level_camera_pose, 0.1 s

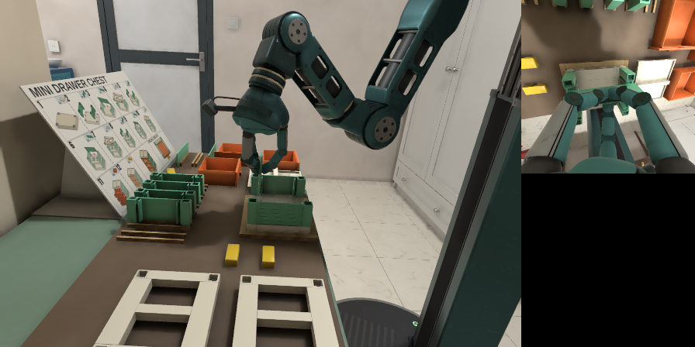R 6 216 570, 0 97 24, 52 -21 83, 0, tips 0 -6 151, 5 3 151, -9 5 152. Base. Camera 345, 2 38 93, 100 -5 0
R501554393500597524552479583000t500500500i500500500m500500500 B500500500

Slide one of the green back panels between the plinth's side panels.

R502555392500597524552479583029t500522484i472484475m531481474
